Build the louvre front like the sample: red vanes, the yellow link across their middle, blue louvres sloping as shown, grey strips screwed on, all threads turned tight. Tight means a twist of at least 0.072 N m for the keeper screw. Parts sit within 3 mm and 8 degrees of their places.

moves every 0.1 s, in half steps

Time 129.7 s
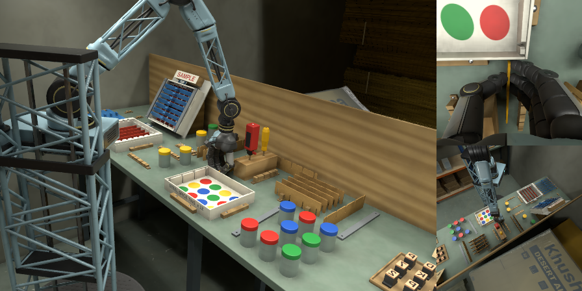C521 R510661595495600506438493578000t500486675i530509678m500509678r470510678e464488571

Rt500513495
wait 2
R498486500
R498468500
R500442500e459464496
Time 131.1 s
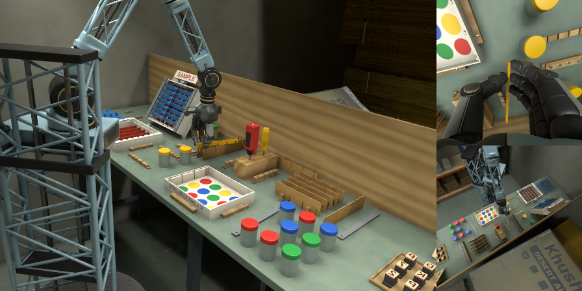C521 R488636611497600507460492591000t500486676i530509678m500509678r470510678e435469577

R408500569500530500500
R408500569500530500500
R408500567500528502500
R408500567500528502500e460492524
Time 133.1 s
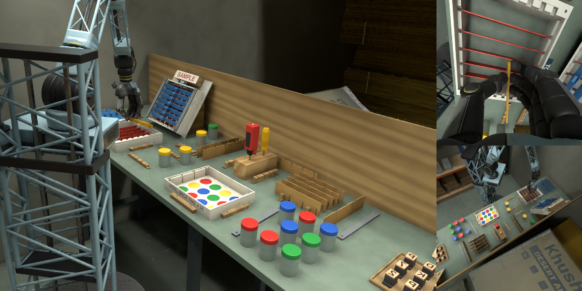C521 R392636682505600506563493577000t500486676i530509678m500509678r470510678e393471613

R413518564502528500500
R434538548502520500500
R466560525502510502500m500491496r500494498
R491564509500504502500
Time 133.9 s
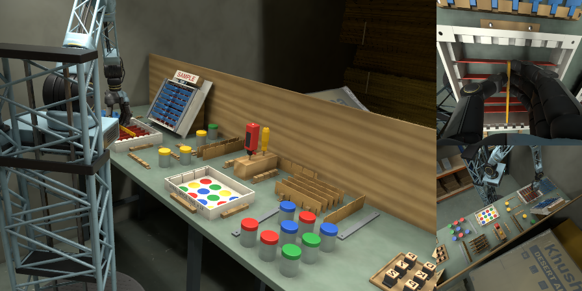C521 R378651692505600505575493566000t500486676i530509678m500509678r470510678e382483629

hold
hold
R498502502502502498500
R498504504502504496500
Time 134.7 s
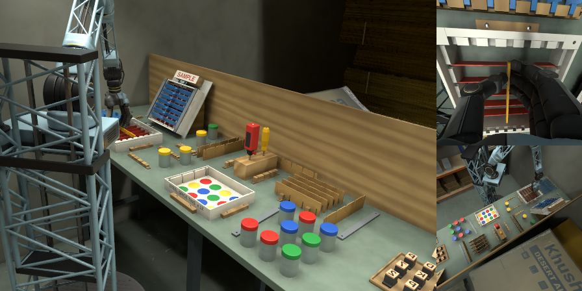C521 R378653693507600505576491565000t500486676i530509678m500509678r470510678e379484631

hold
hold
hold
hold
Rt500510496i500496498m500493497r500495498
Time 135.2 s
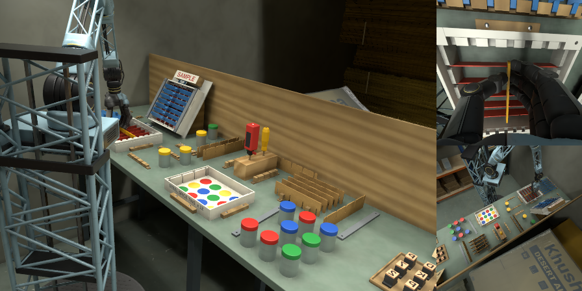C521 R378654693507600506576491565000t500486676i530509678m500509678r470510678e379484632

R500500500500502500500t500503499i500498500m500498499r500498500
Rt500499500i500501500m500501500r500501500
hold
Rt500499500i500501500m500501500r500501500
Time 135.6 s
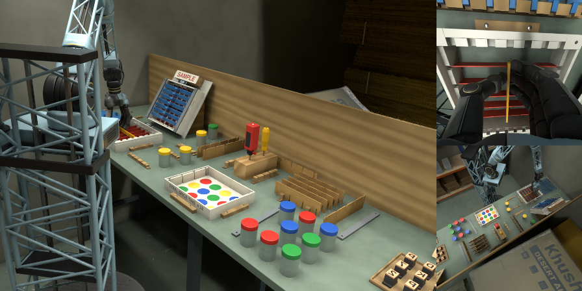C521 R378654693507600505576491564003t500484676i530510678m500511679r470511678e379485632

Ri500501500r500501500
Rt500497500i500503500m500503500r500503500
Rt500494500i500508500m500507500r500506500
hold
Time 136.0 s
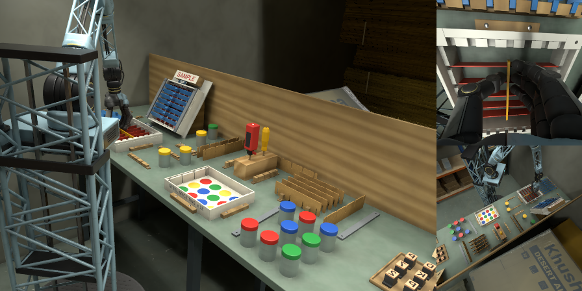C521 R378654693507600505576491564011t500481676i530515678m500515679r470515678e379485632

Rt500497500i500505500
Rt500500499
Rt500501500
hold
Rm500500499
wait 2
R500488500
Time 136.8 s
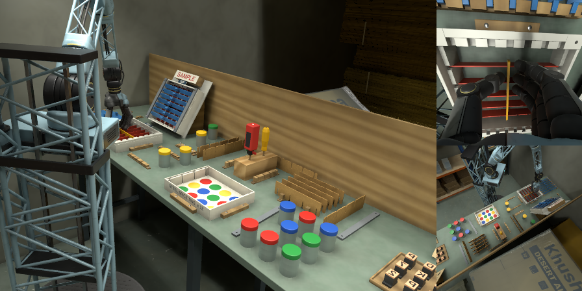C521 R378654693507600505576491564015t500480676i530518678m500518678r470518679e379485632

R500476500
R500458498
R500448500
R500442500
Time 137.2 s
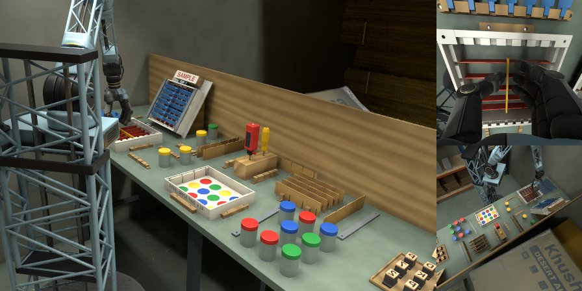C521 R378646693507600506576491564015t500480676i530518678m500518678r470518679e380480626

R500446500e515472463
R500458500
R502472500
R500486500
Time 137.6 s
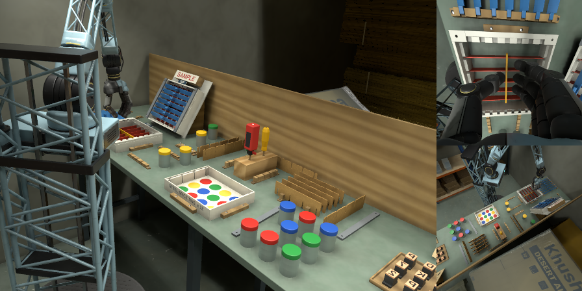C521 R378637693507600506576491564015t500480676i530518678m500518678r470518679e382475620

hold
hold
hold
Rt500496501i500506502m500504501r500506501
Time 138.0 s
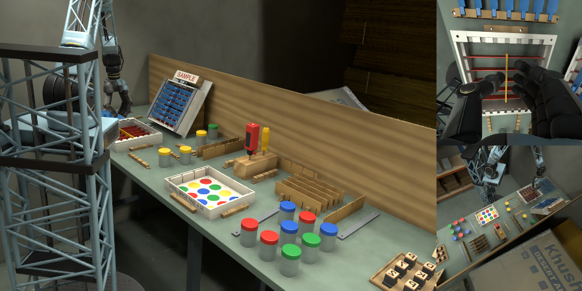C521 R378636693507600505576491564015t500480676i530518678m500518678r470518679e382475620

Rt500480506i500530506m500521506r500529506
Rt500453507i500559503m500543506r500559503
Rt500440501i500582488m500562500r500583488
Rt500448495i500568481m500550495r500569481
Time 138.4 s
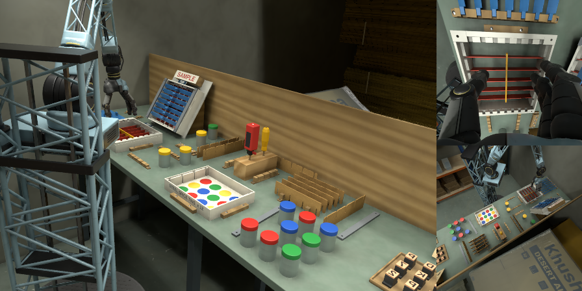C521 R378636693507600505576491564112t500434683i530587679m500569684r470587679e382475620

Rt500467493i500541482m500533493
Rt500483495i500518489r500517490
Rt500489496i500515489r500515488
Rt500494498i500512490r500512490
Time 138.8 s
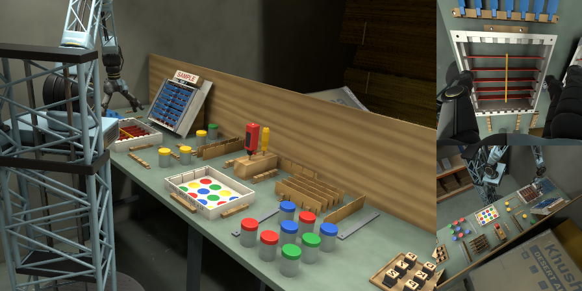C521 R378636693507600505576491564153t500410677i530620661m500590678r470618662e382475620

R498498504500496500500t500500499i500508493m500496500
R497496512500492502500t500506500m500493500
R496496518498488504500t500509500m500490500
R494498523498484504500t500510500m500490500
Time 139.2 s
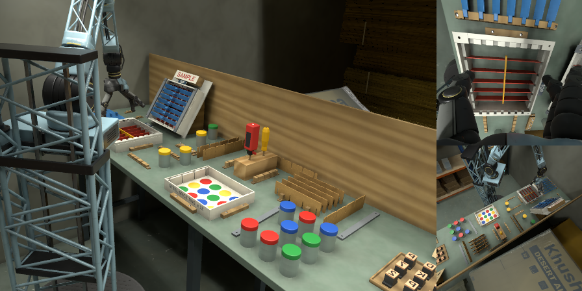C521 R377636696505600505572493569142t500416677i530621660m500581678r470624657e384476621

R492500527498482504500t500509499m500490500
R492500527498482504500t500508499m500489500
R492500527498482504500t500507499m500489499
R494498527498482504500t500507500m500489500
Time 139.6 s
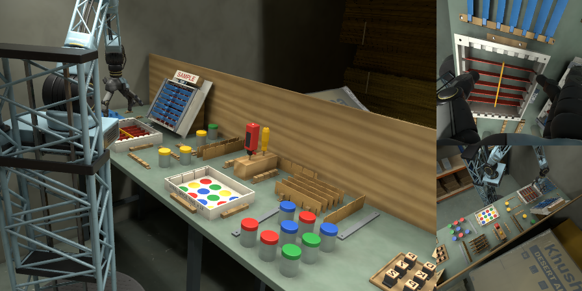C521 R375636702501600504562496579119t500425676i530621660m500567678r470624657e388478624

R492498527498482504500t500507500m500489500
R492500527498482504500t500507500m500489500
R492500527501482506500t500508500m500488500
R492500527501484506500t500509500m500488500
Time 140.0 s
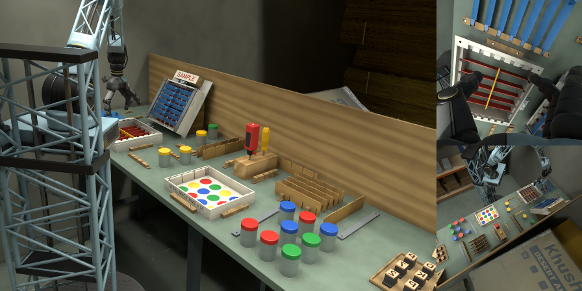C521 R374636708497600503551498586098t500433676i530621660m500554678r470624657e392481627

R492500527498484504500t500509500m500488500
R492500527498482504500t500509500m500489500
R492500527498482504500t500509500m500489500
R494500527498482504500t500510500m500488500
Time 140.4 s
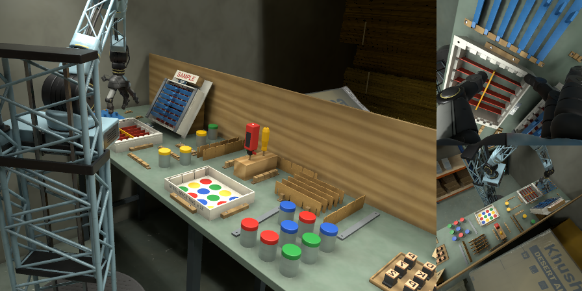C521 R372636713494600501539501592075t500443676i530621660m500541678r470624657e396485631

R490500527499482506500t500510500m500488500
R492500527499482506500t500510500m500488500
R494500527498482504500t500510500m500495500
R492500527500482504500t500511500m500495500
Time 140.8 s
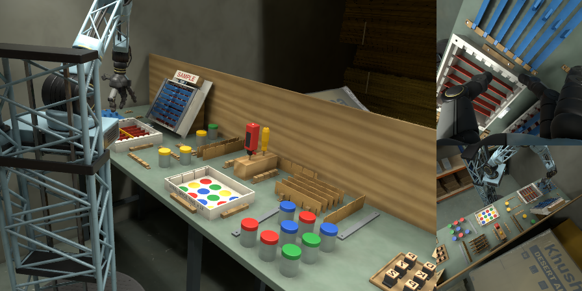C521 R370636719491600499526503597052t500454676i530621660m500529678r470624657e399490635

R490500527500484504500t500512500m500496500
R492498527498484504500t500512500
R492500527498482504500t500512500m500498500
R492500527499482506500t500502499i500503497m500497499
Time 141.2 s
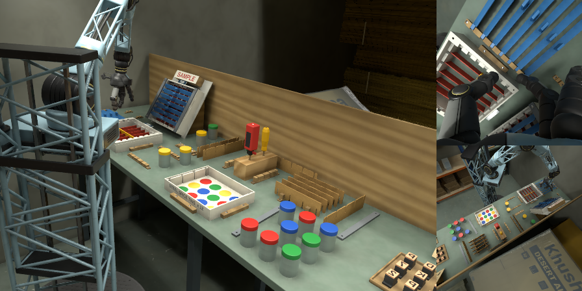C521 R368636725488599497512505599035t500467676i530621660m500526678r470624657e402495639

R492500527501482506500t500504499i500501499m500492498r500498503
R492500527501484506500t500503500i500504497m500501500r500501500e522526518
R492500527501484506500t500502500m500501500
R494500527501482506500t500505499i500502498m500497499r500497502
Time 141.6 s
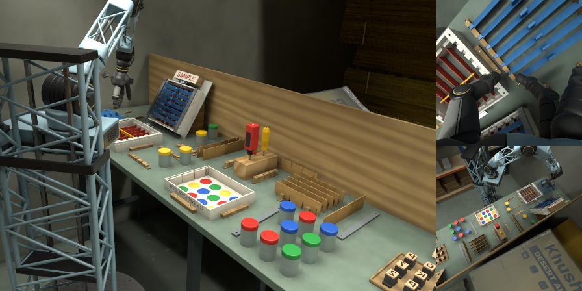C521 R366636731484599495500505600032t500469676i530623658m500524677r470625657e406500643

R492500527501482506500t500502500i500502498m500502501r500499500
R490500527503484508500i500501499m500499500
R492500527503484508500t500501500m500504501r500503498
R494500527501484506500t500501500
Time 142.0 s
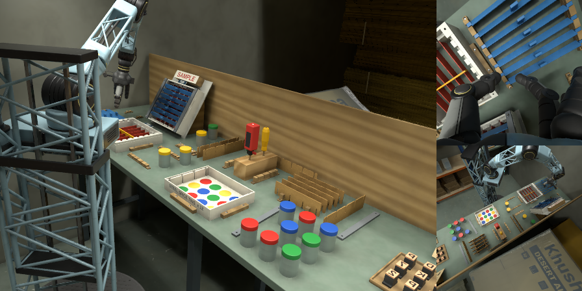C521 R365636736480598493486504599030t500471676i530624657m500524678r470625656e409506647

R490500527501482506500
R490502527501482508500
R492500527503484508500
R492500527503484506500
